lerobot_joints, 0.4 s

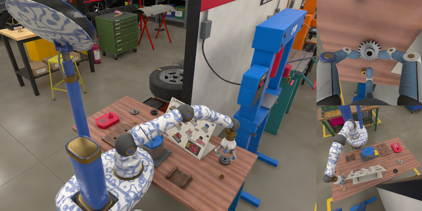R joints 23 70 -21 52 22 61 -110, 586 -334 54, -1 -1 -100, 37 93 -1, 46, tips 0 -31 133, 27 15 133, -27 16 132. Torso joints 589. Base. Camera -493 -621 1124, 66 51 -55, 61 -79 0
{"j1.pos": 23.1, "j2.pos": 70.0, "j3.pos": -21.4, "j4.pos": 52.2, "j5.pos": 22.2, "j6.pos": 61.1, "j7.pos": -110.4, "grip.pos": 32, "thumb_x.pos": 0.0, "thumb_y.pos": -31.1, "thumb_z.pos": 132.7, "index_x.pos": 27.0, "index_y.pos": 15.2, "index_z.pos": 132.8, "middle_x.pos": -26.7, "middle_y.pos": 15.6, "middle_z.pos": 132.5, "t1.pos": 588.9, "forward.pos": 0.0, "left.pos": 0.0, "turn_left.pos": 0.0}

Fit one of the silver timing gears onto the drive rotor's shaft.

{"j1.pos": 23.6, "j2.pos": 72.1, "j3.pos": -20.7, "j4.pos": 50.8, "j5.pos": 22.5, "j6.pos": 60.3, "j7.pos": -110.4, "grip.pos": 32, "thumb_x.pos": 0.0, "thumb_y.pos": -31.2, "thumb_z.pos": 132.7, "index_x.pos": 27.3, "index_y.pos": 15.3, "index_z.pos": 132.9, "middle_x.pos": -26.6, "middle_y.pos": 15.7, "middle_z.pos": 133.0, "t1.pos": 588.9, "forward.pos": 0.1, "left.pos": -0.1, "turn_left.pos": 0.0}
